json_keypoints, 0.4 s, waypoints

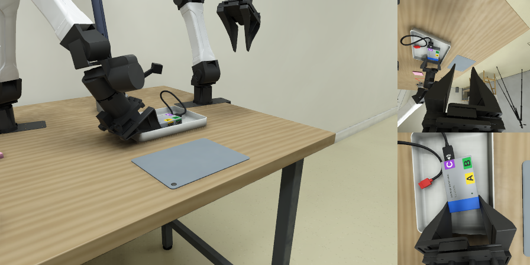R 258 29 21, -16 49 -86, 95 30 -1, 62. L 263 302 202, 30 -35 -89, 86 50 10, 36. Camera 949 -218 263, -82 46 -34, 49 87 1
{"right": {"points": [277.6, -29.7, 123.7, 219.1, 17.0, 21.4, 297.1, 41.6, 20.7]}, "left": {"points": [227.2, 344.1, 309.0, 287.5, 316.5, 205.1, 239.5, 288.4, 199.7]}}

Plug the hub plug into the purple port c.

{"right": {"points": [278.0, -28.5, 127.2, 213.3, 16.3, 25.0, 303.6, 45.0, 24.4]}, "left": {"points": [227.1, 344.1, 308.7, 287.3, 316.6, 204.8, 239.4, 288.5, 199.5]}}
